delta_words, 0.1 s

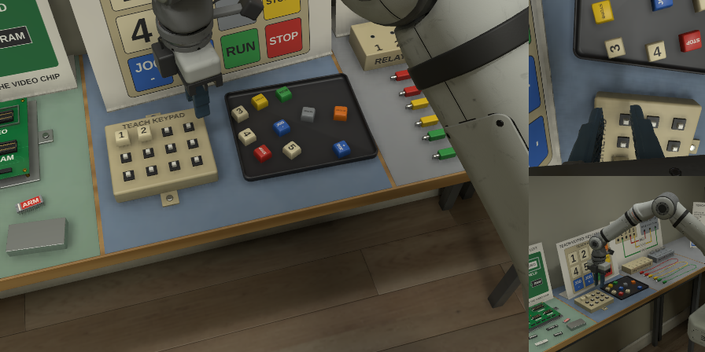R -106 619 567, 0 100 0, 42 1 -91, 26. Camera 685, -1 82 57, 100 2 0

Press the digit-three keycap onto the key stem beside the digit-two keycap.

R right 45 down 9 away 19 ccw 6 open 1
